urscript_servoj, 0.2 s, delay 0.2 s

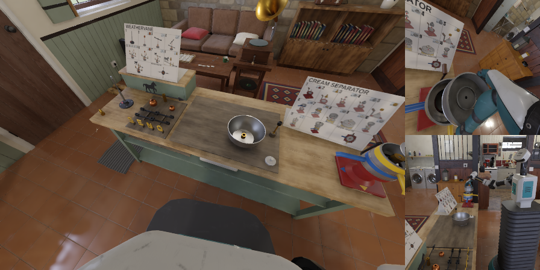R joints 44 58 58 30 -79 20, 433 -735 264, -3 5 -100, 64 -76 -6, 96, tips 16 -24 117, 21 115 118, 4 114 121, -12 111 120, -28 109 99. Torso joints 345. Base. Camera 70 8 678, 60 11 -80, 17 -99 -1
servoj([0.7696, 1.0104, 1.0111, 0.5307, -1.3866, 0.3491])
rq_move(0)
set_thumb([0.016, -0.024, 0.117])
set_index([0.021, 0.115, 0.118])
set_middle([0.004, 0.114, 0.121])
set_ring([-0.012, 0.111, 0.120])
set_little([-0.028, 0.109, 0.099])
set_torso([0.345])
set_base([0.000, 0.000, 0.0000])

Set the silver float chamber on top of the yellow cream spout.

servoj([0.7578, 1.0187, 1.0256, 0.5437, -1.3906, 0.3563])
set_thumb([0.014, -0.012, 0.121])
set_index([0.018, 0.101, 0.123])
set_middle([0.005, 0.102, 0.123])
set_ring([-0.011, 0.107, 0.121])
set_little([-0.028, 0.108, 0.099])
set_base([0.002, 0.000, 0.0019])
